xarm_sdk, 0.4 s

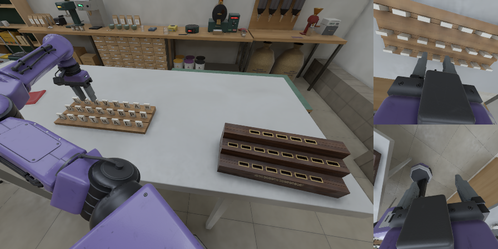R 431 -520 1386, 0 0 -100, -17 -99 0, 94. L 162 763 1176, 0 0 -100, 63 -78 0, 42. Base. Head 45 46. Camera 107 57 1556, 49 49 -72, 71 -71 0
right.set_servo_cartesian([431.0, -519.9, 1385.7, -179.9, 0.0, -9.6])
right.set_gripper_position(850)
left.set_servo_cartesian([162.0, 763.2, 1176.4, -179.8, 0.1, 39.0])
left.set_gripper_position(379)
base.move(0.0, 0.0, 0.0)
head.move(45.1, 46.0)

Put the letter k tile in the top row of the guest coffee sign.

right.set_servo_cartesian([430.6, -519.7, 1385.9, -179.9, 0.0, -9.6])
left.set_servo_cartesian([179.3, 762.2, 1138.5, -179.7, -0.2, 37.6])
base.move(0.3, 0.0, 0.0)
head.move(45.0, 45.9)
